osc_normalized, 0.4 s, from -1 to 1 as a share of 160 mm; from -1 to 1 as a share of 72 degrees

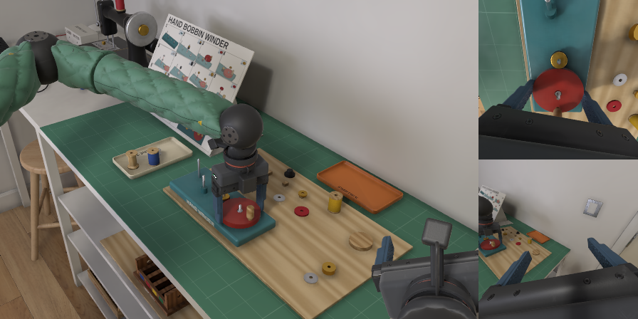R 626 -396 300, 89 42 -17, 45 -79 43, 110. L 713 41 45, 0 0 -100, 95 -32 0, 88. Camera 129 -547 716, 59 60 -54, 71 -70 1

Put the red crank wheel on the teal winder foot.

[0.000, 0.000, 0.000, 0.000, 0.000, 0.000, -1.00, 0.000, 0.000, 0.000, 0.000, 0.002, 0.000, -1.00]
